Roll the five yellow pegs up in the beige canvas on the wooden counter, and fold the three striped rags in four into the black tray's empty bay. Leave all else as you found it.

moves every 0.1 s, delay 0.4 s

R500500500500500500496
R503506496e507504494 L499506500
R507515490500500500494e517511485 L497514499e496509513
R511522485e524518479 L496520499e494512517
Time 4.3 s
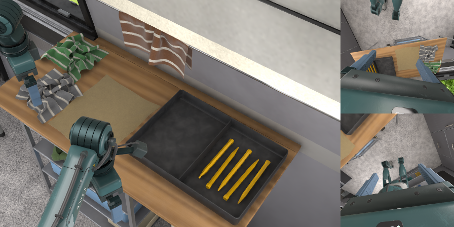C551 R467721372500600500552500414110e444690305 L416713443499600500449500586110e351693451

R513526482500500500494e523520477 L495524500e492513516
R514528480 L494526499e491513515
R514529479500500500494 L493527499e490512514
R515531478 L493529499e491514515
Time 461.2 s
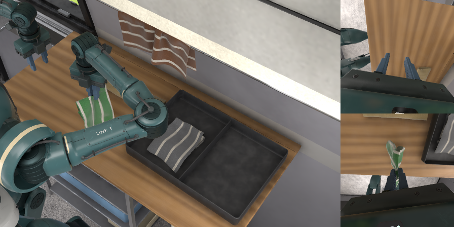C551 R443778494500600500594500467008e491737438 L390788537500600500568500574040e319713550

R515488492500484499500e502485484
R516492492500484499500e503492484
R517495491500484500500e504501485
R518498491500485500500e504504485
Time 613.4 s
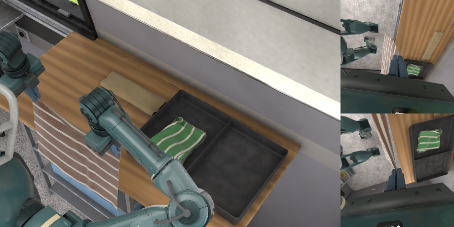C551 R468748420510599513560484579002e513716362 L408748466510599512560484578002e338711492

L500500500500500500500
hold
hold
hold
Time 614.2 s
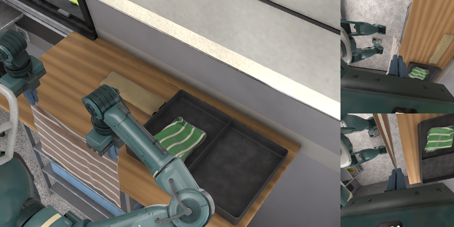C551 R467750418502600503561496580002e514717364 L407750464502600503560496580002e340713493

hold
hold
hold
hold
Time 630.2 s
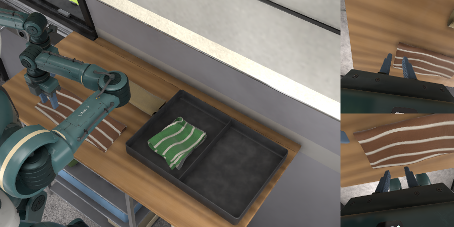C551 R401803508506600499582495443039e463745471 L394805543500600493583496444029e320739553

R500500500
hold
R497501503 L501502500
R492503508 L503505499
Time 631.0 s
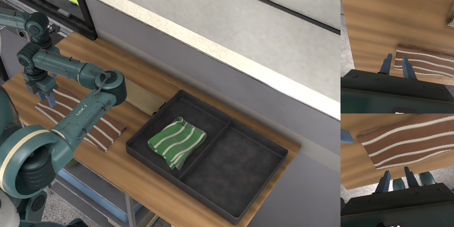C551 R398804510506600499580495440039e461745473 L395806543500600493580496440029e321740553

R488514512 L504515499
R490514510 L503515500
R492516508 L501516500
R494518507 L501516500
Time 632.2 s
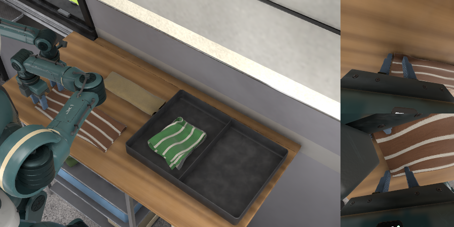C551 R387821521506600499580494440039e444755480 L398823543500600493580496440029e326748554

R500501500 L500502500
R500503500 L500503500
R500504500 L500503500
R500503500 L500503500
R500503500 L500504499
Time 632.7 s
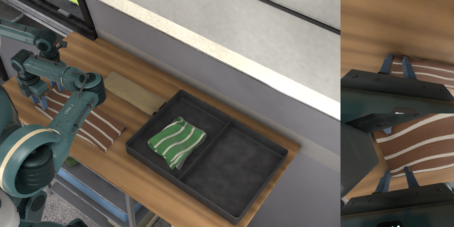C551 R387822521506600499580495440039e444755480 L398823543500600493580496440029e326748554

hold
R501504500500500500503
R501504500500500500503
hold
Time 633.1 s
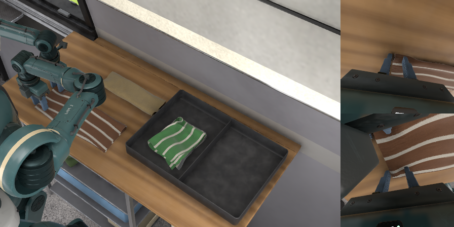C551 R387823521506600499580495440039e444755479 L398824543500600493580496440029e326748554

R500504500499500500497
hold
hold
hold
hold
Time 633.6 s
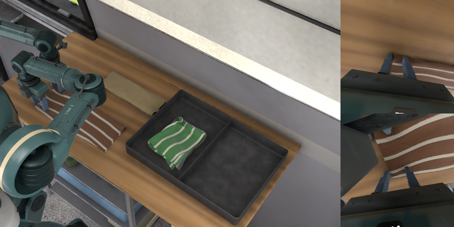C551 R387823521506600500580495440042e444755479 L398824543500600493580496440029e326748554

R501503499499500499493 L500503500499501500496
L501503499499501499500
R502503499499500500494 L501503499499500499495
hold
R502503499499500499494 L501503499499500499494
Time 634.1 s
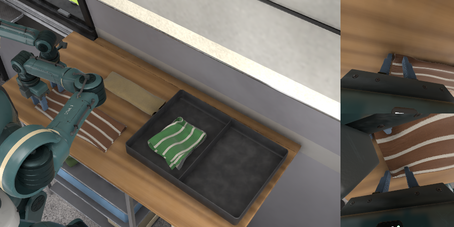C551 R387823521505600499580495440039e444755479 L398824543500600493580496440029e326748554

R502503499498500498500
R501504499498500498494 L500503499499500499495
R502504499498500498500 L501503499498500499500
R502503499498500498494 L501503499498500499496
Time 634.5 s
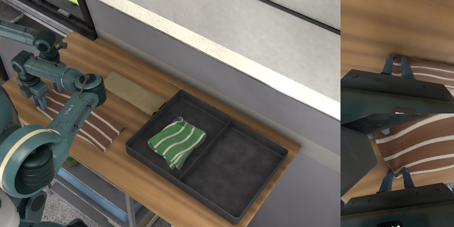C551 R387823521506600499580495440026e444755479 L398824543501600493580494440021e326748554

R502503499498500497500 L501503499499500498500
R501503499498500497496 L501503499499500499497
R501503499
R502503499 L500504499
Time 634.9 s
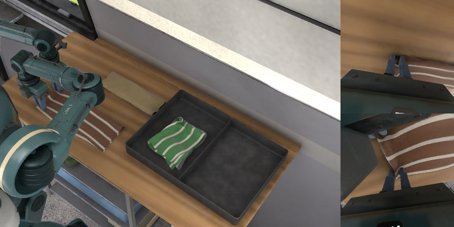C551 R388823521509600497579491440016e443755480 L398824542503600491580492440012e325749554

L501504499
R502503499
hold
hold
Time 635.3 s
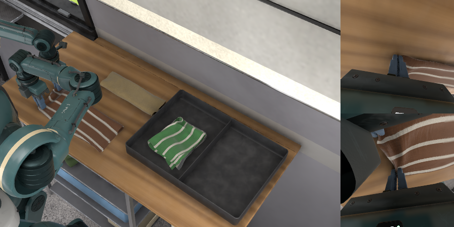C551 R388823520512599494579487440006e441755481 L399824542505599490579490440002e324749554

R502502499499500500497 L500503499500500500504
L500502499500500500495
hold
hold
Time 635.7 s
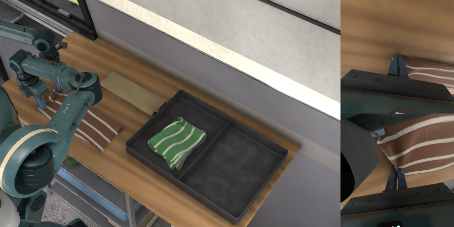C551 R388823520512599495579487440006e442755480 L399824542505599490579490440002e325749554

hold
hold
hold
R501497499501500500500 L500498499500500501500
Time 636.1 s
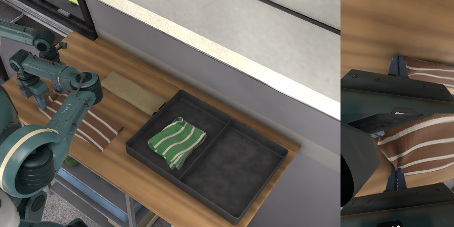C551 R388823520512599494579487440004e442755480 L399824542505599490579490440002e324749554

R502492499502501501500 L501493499501500502500
R502489498503501503500 L503489498501500502500
R503487498503500503500 L503487497501500502500
R504487498502500502500 L504487497501500502500
R504488497501500502500 L504488497501500502500
R504489496501500503500 L505489497501500502500
R505491497501500502500 L504491497501500501500
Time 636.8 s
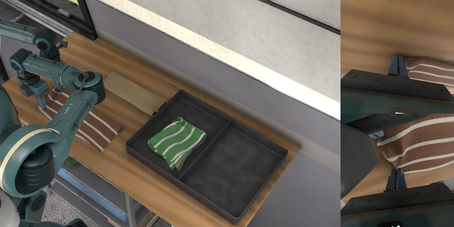C551 R389821520511599496579489439004e445753480 L399822542503600491580492440002e326748554

R503495498501500501500 L503495498
hold
hold
hold
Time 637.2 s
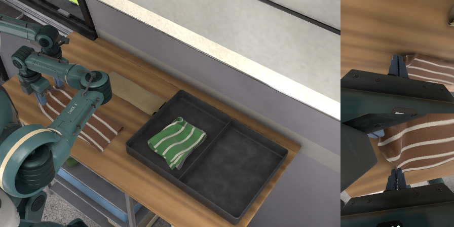C551 R391814518506600500579495439004e450751478 L401816540500600492580496440002e329745554

R503494498 L503494498
R506488496 L507488495
R508485495 L510484493
R509485494 L510484492
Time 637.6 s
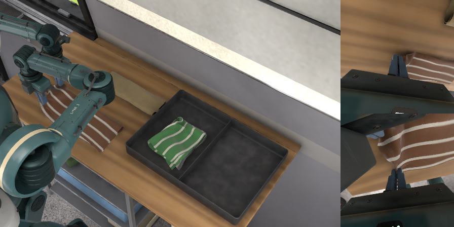C551 R392813518505600501579496439004e451751477 L402814540500600493580496440002e329745554

R510485493 L511485492
R512486492e513489494 L513486491e514490499
R513487492 L514487490
R514488491 L515488489
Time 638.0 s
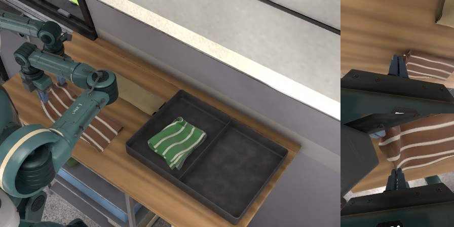C551 R394808516505600501579496439004e454749476 L405809537500600493580496440002e332743554

R516490489 L517489488
R519490487 L519489487
R520491486 L521490486
R520492486 L521491485
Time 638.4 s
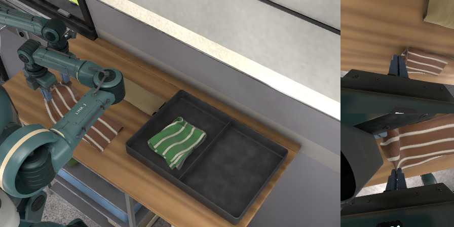C551 R399802513505600501579496439004e460744473 L411803533500600493580496440002e337739553

R521494485 L522493484
R522495485 L522495484
R522498485 L522498485e525497491
R521501486 L522501485e525497490
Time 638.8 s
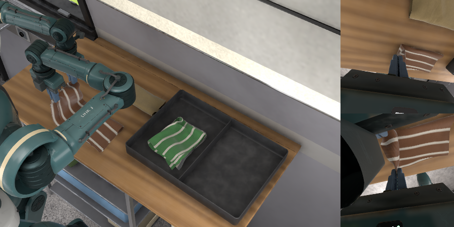C551 R408798507505600501579496439004e468742468 L419798527500600493580496440002e346738552

R520505486 L522504485
R520507485 L521508485
R520509485 L520510486
R519510486 L520511487
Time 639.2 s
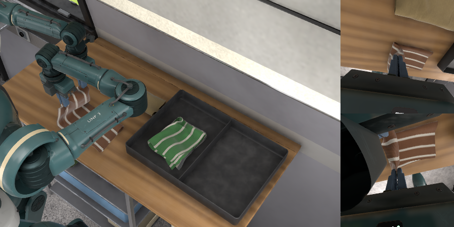C551 R417796500505600501579496439004e476741460 L429796520499600493580496440002e357737548

R518511488e512501482 L518511488
R516511489 L517512489
R514512490 L515513490
R513514491 L514513490
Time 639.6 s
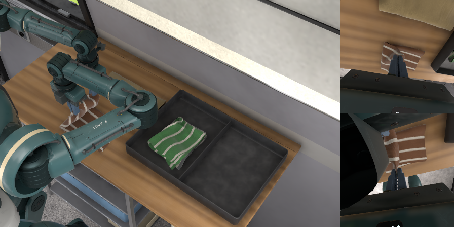C551 R426799494505600501579496439004e483743451 L438800514500600493580496440002e367738544

R512514493 L513514492e514504490
R510514494 L511515493
R509515494 L509515493
R508514495 L508514495
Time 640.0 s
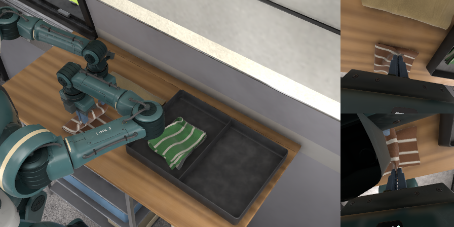C551 R432805489505600501579496439004e488745443 L445805509500600493580496440002e375742539

R504508497 L505508497
hold
L500500500
hold
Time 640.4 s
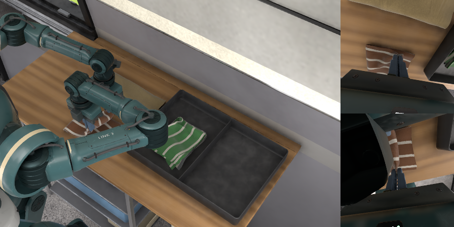C551 R437811486505600501579496439004e491748438 L450812506500600493580496440002e380745535

R501500499
R502502498 L502502498
R504504496 L505504496
R506506494 L506506494
R506506493 L507507494
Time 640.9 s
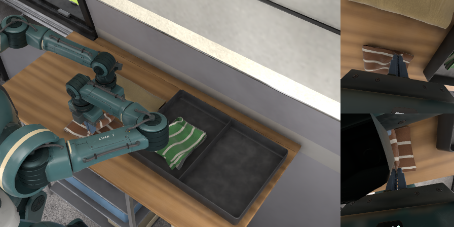C551 R437812486505600501579496439004e491749437 L451813505500600493580496440002e381746533

R506507493 L507508494
R506508494 L506508494
R506509494 L506509494
R506508494 L506508495
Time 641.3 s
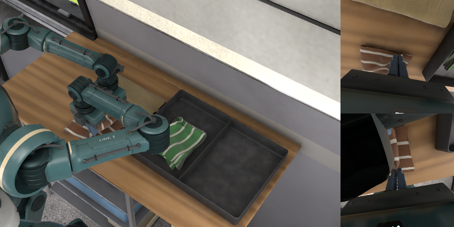C551 R439813485505600501579496439004e492749434 L452814504500600493580496440002e383747532

R505507495 L505508496
R504507496 L504507496
L502504498
R501501499
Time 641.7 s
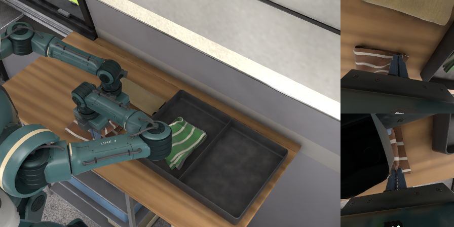C551 R442817482505600501579496439004e493751430 L455818501500600493580496440002e386750528

hold
hold
R500500500500500500510 L500500499500500500510
R501500499500500500518 L501500499500500501516
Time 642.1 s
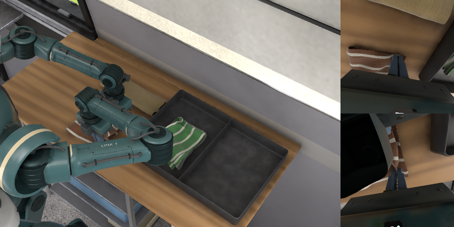C551 R443820480505600501579496439004e494752428 L457821500500600493580496440002e387751526

R503500498 L502499498
R504499497 L503499497500500500500
hold
R502500499 L502500499
R507500495 L507500495
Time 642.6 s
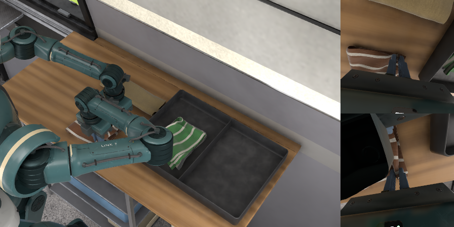C551 R444820480505600501579496439015e494752428 L457821499499600493580496440012e388751526

R513500490 L513500490
R516499488 L516499487
R515499489 L516499488
R509499493 L510500492
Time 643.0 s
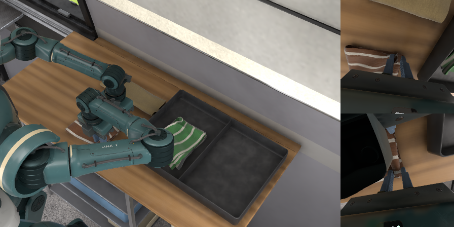C551 R445820479505600501579496439022e494752426 L458821499499600493580496440018e389751525

L503500497
hold
hold
hold
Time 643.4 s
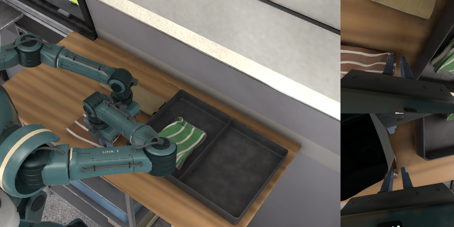C551 R451819474505600501579497439022e496751418 L465820494499600493580496440018e394752517

R500488500 L500488501
R500476500 L500475502e500483504
R500474501e501484500 L497471503
R499479501500500500504 L494473505
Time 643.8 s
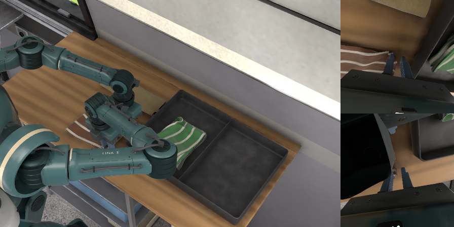C551 R452819474505600501579497439022e496751417 L465820493499600493580496440018e394752516

R496483503 L487475511
R493485505500500500507 L480476518500500500503
R490487507 L474477523
R490490507500500500509 L470480524
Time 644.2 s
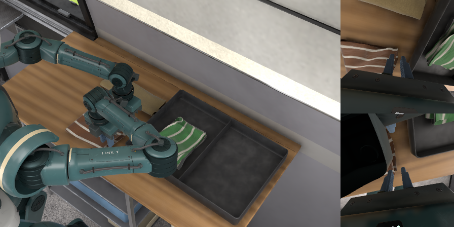C551 R452811474505600501579497439022e497747416 L465812494500600493580496440018e394747518

R490494508 L471484523500496501500
R490498508500500500508 L472487521500493501500e474490522
R490500508 L473489520501489501500e474487519
R490500508 L473490519501486501500
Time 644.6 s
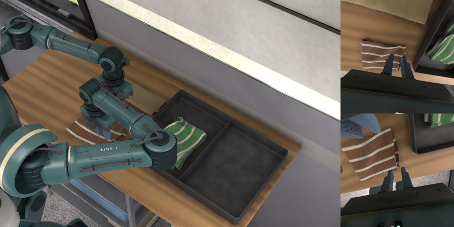C551 R449805475505600501579496439022e496743419 L457801501500600493580496440021e386741528

R490500509 L473490519501485501500
R490500510500500500504 L472491519501485501503
R490500510 L472492518501484501500
R490500510 L472493518501484501500
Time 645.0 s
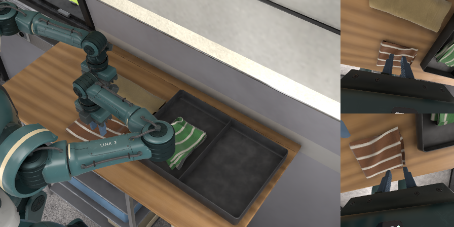C551 R445803478505600501579496439032e495743426 L446795509500600494584496446021e374736539

R490500511 L473494517502484501500
R491500511500500500503 L473495517502484500500e472492509
R491500511 L473496516501485500500
R491500511 L474497515501485501500
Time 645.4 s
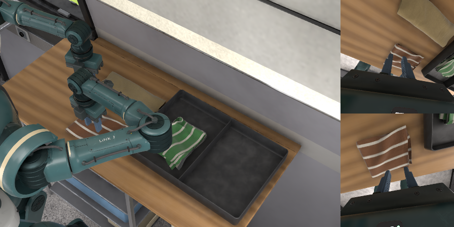C551 R440803483505600501579496439036e493743432 L432791519501600496595498470024e361733546

R491500510 L475499514501484501500
R492500510500500500503 L476500513500484501503
R492501510499500500500 L476500512500484500500
R492501510 L476500511500485500500
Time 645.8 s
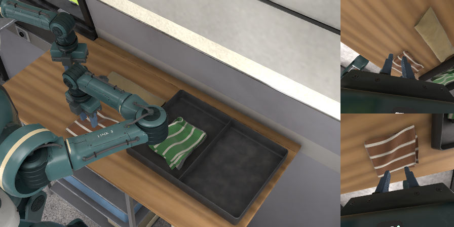C551 R436803488505600501579496439039e490743439 L420788526501600498600499493024e348731550

R493501510499500500500 L477500510500485500500e475497501
R493501509e493496512 L478500509500485501500
R494501509499500500500e493496510 L479500508500485501500
R494501510499500500503e493500510 L479500507500486500500
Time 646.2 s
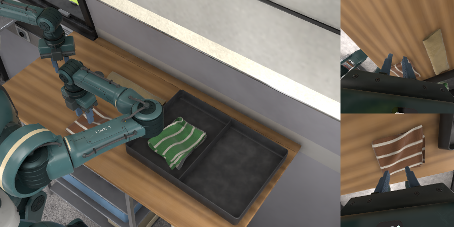C551 R433803492505600500579496439042e487744445 L411788531501600499599500515027e337731553

R494502510 L479500506500486500500
R495502509500500500504 L480500505500487500503
R496502508499500500500 L482500504500487500500
R496502508 L483500504500488500500
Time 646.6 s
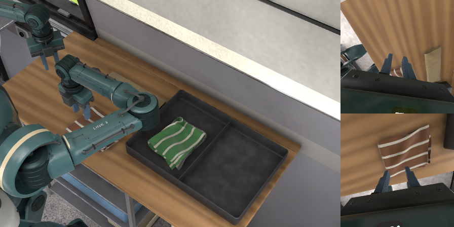C551 R429804496505600498579495439042e484743450 L400788536500600500592500540027e326730553

R496502508 L483500504500489501500
R496502508 L484500503500489501500
R497502508499500500500 L486500502500489500500
R498502507 L488500502500491500500
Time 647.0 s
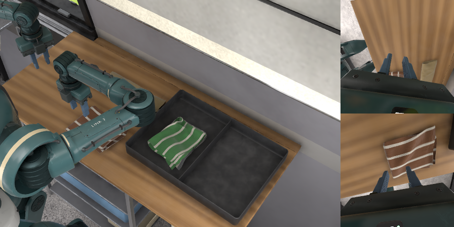C551 R427804501505600497579494439047e481744454 L391788538501600500582499558030e317731552

R498501503 L493500501500495500500
L498500500500498500500
R500500500
hold
